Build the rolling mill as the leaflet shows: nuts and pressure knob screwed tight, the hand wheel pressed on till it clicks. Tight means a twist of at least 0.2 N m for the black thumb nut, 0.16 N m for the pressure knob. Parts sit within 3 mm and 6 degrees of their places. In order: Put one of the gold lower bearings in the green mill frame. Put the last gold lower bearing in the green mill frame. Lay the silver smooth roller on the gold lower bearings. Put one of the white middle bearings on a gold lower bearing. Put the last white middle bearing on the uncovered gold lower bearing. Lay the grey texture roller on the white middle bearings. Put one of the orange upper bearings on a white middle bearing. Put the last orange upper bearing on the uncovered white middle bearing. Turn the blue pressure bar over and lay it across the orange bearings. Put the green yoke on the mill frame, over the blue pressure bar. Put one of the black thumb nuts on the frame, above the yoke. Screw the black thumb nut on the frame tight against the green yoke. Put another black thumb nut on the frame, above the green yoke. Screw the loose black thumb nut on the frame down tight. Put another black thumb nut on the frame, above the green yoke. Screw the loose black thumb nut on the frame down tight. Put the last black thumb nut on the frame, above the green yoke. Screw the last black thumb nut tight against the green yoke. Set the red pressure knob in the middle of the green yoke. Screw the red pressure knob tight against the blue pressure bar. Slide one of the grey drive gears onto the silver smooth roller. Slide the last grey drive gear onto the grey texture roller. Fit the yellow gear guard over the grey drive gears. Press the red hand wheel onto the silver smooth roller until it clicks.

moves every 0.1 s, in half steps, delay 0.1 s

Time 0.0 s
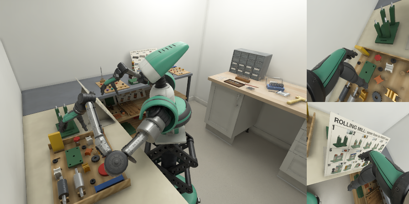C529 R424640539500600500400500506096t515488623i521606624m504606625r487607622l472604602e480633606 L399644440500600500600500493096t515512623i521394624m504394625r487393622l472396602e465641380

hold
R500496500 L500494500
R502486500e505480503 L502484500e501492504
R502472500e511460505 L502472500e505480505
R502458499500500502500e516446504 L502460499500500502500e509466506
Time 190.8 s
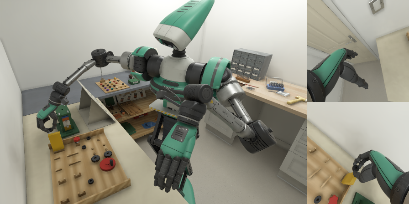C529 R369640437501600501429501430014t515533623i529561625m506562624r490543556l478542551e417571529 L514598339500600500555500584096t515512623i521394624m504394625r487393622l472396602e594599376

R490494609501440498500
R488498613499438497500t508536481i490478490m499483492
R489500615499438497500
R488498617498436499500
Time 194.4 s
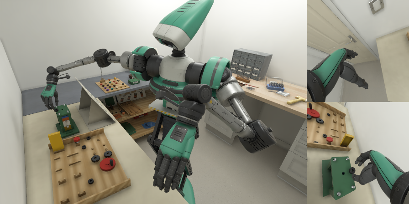C529 R343642495501600501495501400036t515521624i524572625m507572625r490540566l478539559e420573534 L514598339500600500555500584096t515512623i521394624m504394625r487393622l472396602e594599376

hold
hold
hold
hold
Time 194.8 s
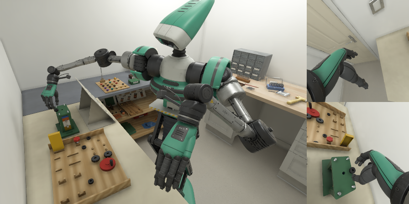C529 R344642495500600501495501400036t515521624i524572625m507572625r490540566l478539559e420573534 L514598339500600500555500584096t515512623i521394624m504394625r487393622l472396602e595599376

R500514500
R502530501
R502536501
R500532500
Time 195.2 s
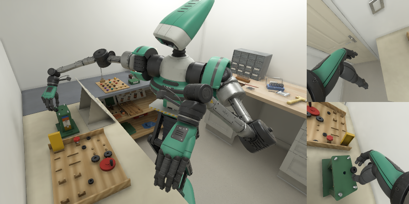C529 R344646495501600501494501400036t515521624i524572625m507572625r490540566l478539559e419573533 L514598339500600500555500584096t515512623i521394624m504394625r487393622l472396602e594599376

R498518499
R499506502
hold
hold
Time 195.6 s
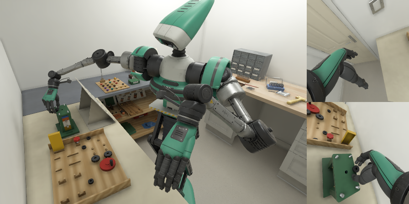C529 R344649495501600501494501400036t515521624i524572625m507572625r490540566l478539559e418573531 L514598339500600500555500584096t515512623i521394624m504394625r487393622l472396602e594599376

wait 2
Rt500505500i500495500m500495500
hold
Rt500505500i500495500m500495500
Rt500505500i500495500m500495500
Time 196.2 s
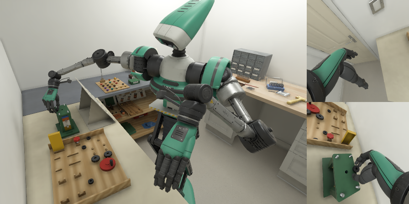C529 R344649495501600501494501400029t515524624i524569625m507568625r490540566l478539559e418573531 L514598339500600500555500584096t515512623i521394624m504394625r487393622l472396602e594599376

Rt500504500i500500499m500495500
Rt500505500i500501500m500495500
Rt500501500i500499500m500499500
Rt501510497i499494499m499496498r500500499
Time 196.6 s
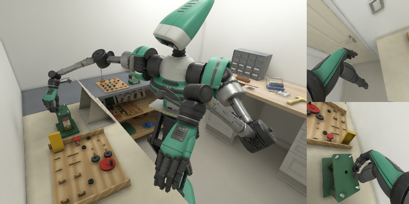C529 R344649495501600501494501400022t515528625i524567625m507564626r490540566l478539559e418573531 L514598339500600500555500584096t515512623i521394624m504394625r487393622l472396602e594599376

R500498500t502519494i499489498m499491496r500500497l501500497
R500488500t501515495i499493498m500492496
R501470498t501515495i499491497r500500497
R500446500t501515495i498490497r500500497l501500498
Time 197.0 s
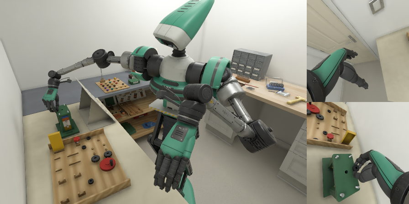C529 R344648495501600501495501400017t515532624i524566625m506562624r490540564l479539557e419573532 L514598339500600500555500584096t515512623i521394624m504394625r487393622l472396602e594599376

R500446500l500500498
R500468500r500500497l500500498
Ri499490497l500500498
Rr500501497l500501498
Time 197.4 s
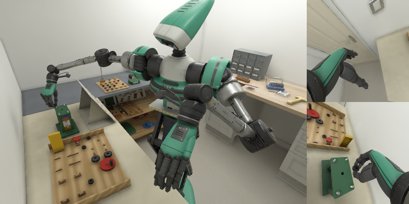C529 R344639495500600501495501400017t515532624i523565625m506561624r490540560l479539555e420572535 L514598339500600500555500584096t515512623i521394624m504394625r487393622l472396602e594599376

R500500500l500501498
Rm499495499r500501498l500501498
hold
hold
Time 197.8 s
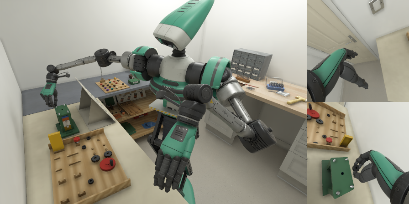C529 R343639495500600501495501400017t515532624i524565625m506561624r490541558l478541552e420572535 L514598339500600500555500584096t515512623i521394624m504394625r487393622l472396602e594599376

R544504497498478499500r499501499l500501499
R584512493498456499500
R595518494500450500500t501516495i498489497m500494497r500501499
R581520494500458500500t501519493i498488496m500492496r500501499
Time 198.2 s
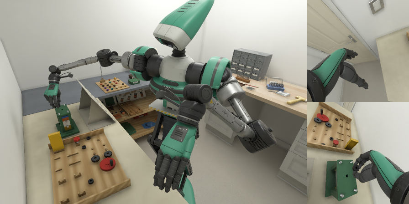C529 R352640494500600500509500400017t515532624i524565625m505561625r490542556l478542551e424574541 L514598339500600500555500584096t515512623i521394624m504394625r487393622l472396602e594599376

R549516496500476500500t502521492i498487496m500491496
R519506498t502523491i498486495
R503502499499498497500t502519493i498488496m500493497r500501500
R500500500t501514496i498490497m501495498
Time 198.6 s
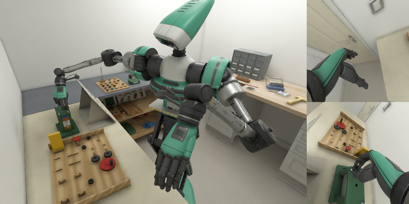C529 R363643494500600500528501404016t515532623i524565625m505561624r490543556l478542551e427575546 L514598339500600500555500584096t515512623i521394624m504394625r487393622l472396602e594599376

hold
hold
R501508503
R501514503
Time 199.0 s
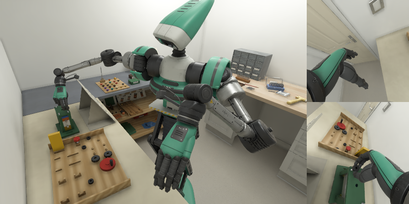C529 R363643494501600500529500404017t515531624i524565625m507561624r490543556l478542551e427575545 L514598339500600500555500584096t515512623i521394624m504394625r487393622l472396602e594599376

R501514503
R500510500
R499506497
R499504497
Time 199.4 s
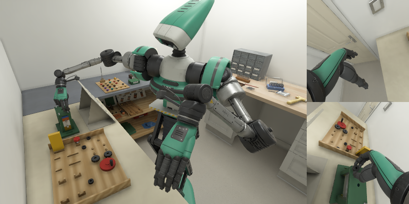C529 R363646494501600500529500404017t515531624i524565625m507561624r490543556l478542551e426575545 L514598339500600500555500584096t515512623i521394624m504394625r487393622l472396602e594599376

R500508500t502518494i498489497
R500512500t503521492i497488496m499493497
Rt503524491i497487496m499492497
R499510502
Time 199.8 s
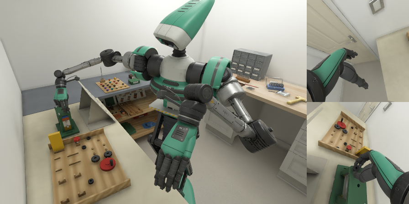C529 R363646494501600500529499404016t515531624i524564625m506560624r490543556l478542551e426575544 L514598339500600500555500584096t515512623i521394624m504394625r487393622l472396602e594599376

Rm500494498
Rt504523491
hold
R497506501
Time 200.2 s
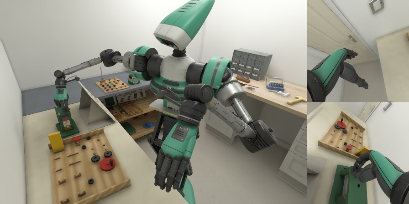C529 R363646494501600500529499404016t514532624i523564625m506560623r490543556l478542551e426575544 L514598339500600500555500584096t515512623i521394624m504394625r487393622l472396602e594599376

R497502501
hold
R499502502i498485495
R500502504
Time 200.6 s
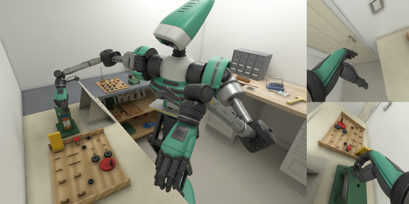C529 R363646494501600500529500404016t515532623i523565625m506560624r490543556l478542551e426575544 L514598339500600500555500584096t515512623i521394624m504394625r487393622l472396602e595599376

R503500504
hold
R504500502
hold
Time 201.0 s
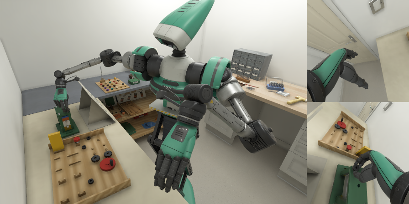C529 R363647494501600500529500404016t515533623i524565625m506561624r490543556l478542551e426575544 L514598339500600500555500584096t515512623i521394624m504394625r487393622l472396602e594599376

R502498501
R503498499
R501500498
R500500500
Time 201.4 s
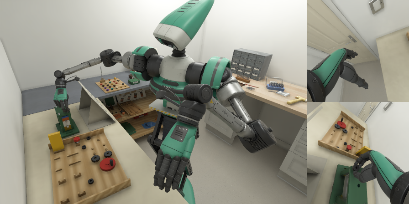C529 R363647494501600500529500404016t515533623i524565625m506561624r490543556l478542551e426575544 L514598339500600500555500584096t515512623i521394624m504394625r487393622l472396602e594599376

R499500502
R499502502t502514496i498487496m500496499
R501506503t502513496i498488496
hold
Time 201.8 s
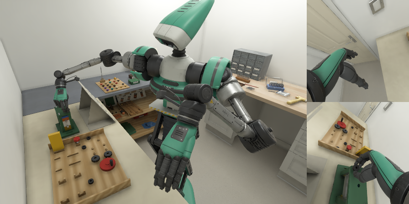C529 R363647494501600500529500404016t515532623i524565625m506561624r490543556l478542551e426575544 L514598339500600500555500584096t515512623i521394624m504394625r487393622l472396602e594599376

Rt503516495i498487496
Rt503518494i498486495m500494498
Rt503521493i498485495m500493498
Rt503522492i497484494m500493497
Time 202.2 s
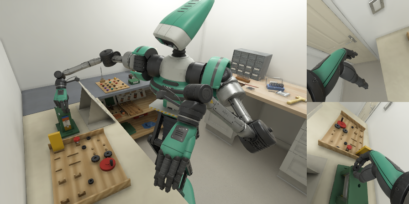C529 R363648494501600500529500404016t515532623i524565625m506561624r490543556l478542551e426575544 L514598339500600500555500584096t515512623i521394624m504394625r487393622l472396602e594599376

R499504502
R499506502500506500500
R501508503501544498500
R504504504503584499500
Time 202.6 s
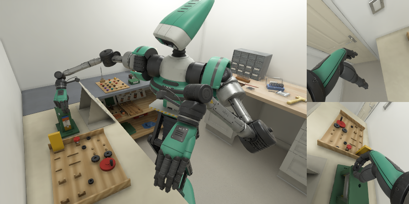C529 R363648493501600500524500403016t514532624i523565625m506560624r490543556l478542551e426575544 L514598339500600500555500584096t515512623i521394624m504394625r487393622l472396602e594599376

R504502506502602501500
R504502506501600503500
R503502504499570502500
R504502502499532502500
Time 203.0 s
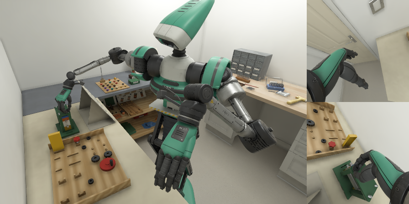C529 R363648494501600500458501409016t514532623i523565625m506561624r490543556l478542551e438574557 L514598339500600500555500584096t515512623i521394624m504394625r487393622l472396602e594599376

R502502501
hold
Rt504520493i498486495m500494498
R503500499t502509497i499493498m500497499
R504500496t500499500i500501500m500501500
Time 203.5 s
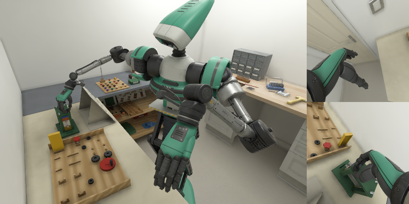C529 R364648494500600500451500413016t514532623i523565625m506561624r490543556l478542551e440572558 L514598339500600500555500584096t515512623i521394624m504394625r487393622l472396602e594599376

R506500496501476498500t500499500
R505500498501440498500t500499500i500502500m500502500
R504500497499414497500t500498500i500502500m500502500
R504500497498402499500t500496500i500503500m500503500
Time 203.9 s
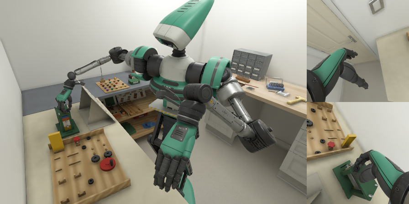C529 R364648494501600501468501405020t513530624i523567625m505563624r490543556l478542551e437574557 L514598340500600500555500584096t515512623i521394624m504394625r487393622l472396602e594599376

R501500498498400499500i500503500m501503500
R500498500498402499500i500501500
R499496497498424499500i500498500
R499496497500460500500i500497500
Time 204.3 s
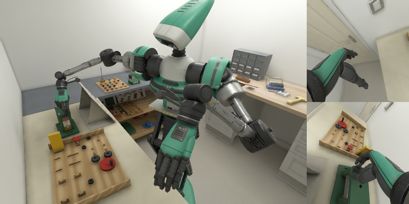C529 R364649494501600500537500407027t513526624i523570625m506567624r490543556l478542551e424574542 L514598339500600500555500584096t515512623i521394624m504394625r487393622l472396602e594599376

Rt501498500i500499500m500501500r500499502l500499501
Rm500502500r500496504l501498505
Rt501498501i500502501m500502501r500499505l500499504
R500500500t501499501m500502501r500499503l501498504
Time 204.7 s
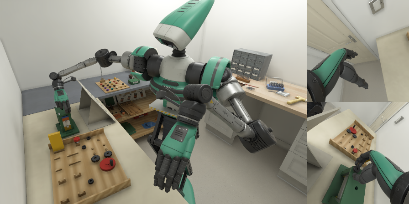C529 R364648494501600500553499415028t514525624i523568625m506568624r490541558l478541552e421573537 L514598339500600500555500584096t515512623i521394624m504394625r487393622l472396602e594599376

Rr500500502l500499504
Rr500500502l501499504
R501500498r500500502
R510500494r500500502
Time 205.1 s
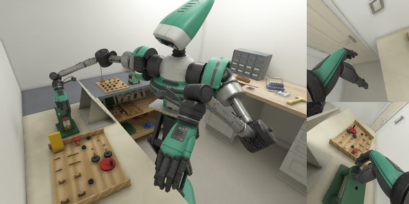C529 R364648494501600500553499415031t514524625i523570626m506570625r490541562l478539558e421573536 L514598339500600500555500584096t515512623i521394624m504394625r487393622l472396602e594599376

R519498489r500500502
R523498489r500500502l500500501
R525498490r500500502
R524498483t502505499
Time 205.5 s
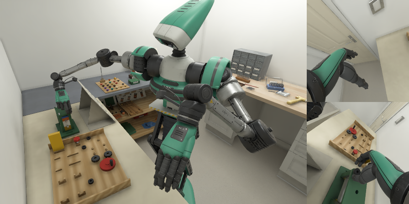C529 R367648492501600500553500415035t513520625i523570626m506570625r490541564l479539559e423574539 L514598340500600500555500584096t515512623i521394624m504394625r487393622l472396602e594599376

R519498476t502507499
R509498469t501509498
R498498468t498511498
R486498470t495511498
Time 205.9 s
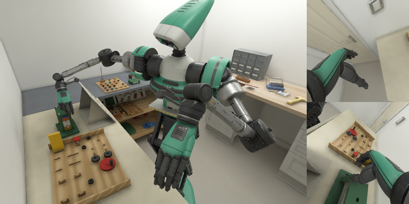C529 R370648489501600500553500415037t520518625i523570626m506570625r490541566l479539560e424574541 L514598340500600500555500584096t515512623i521394624m504394625r487393622l472396602e594599376

R477498479499500502500t492507499
R470500492t491502500
R473502504t494498500
R479502516t497496501
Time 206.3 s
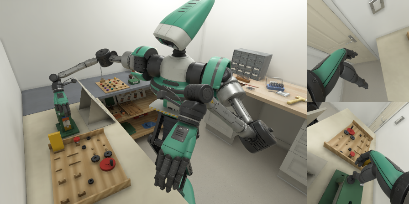C529 R367648484501600500553500415024t515531623i523570626m506570625r490541566l479539560e421573536 L514598339500600500555500584096t515512623i521394624m504394625r487393622l472396602e595599376

R486500524t499494501
R493498528t501494501
R504500529t503493502
R512500524t505493502
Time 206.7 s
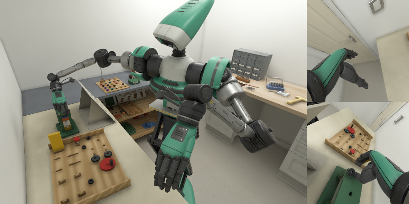C529 R363648488500600500553500415026t510529623i523570626m506570625r490541566l479539560e420573534 L514598339500600500555500584096t515512623i521394624m504394625r487393622l472396602e595599376

R522500518t507495501
R528500507t508498500
R529498496t507502500
R523496485
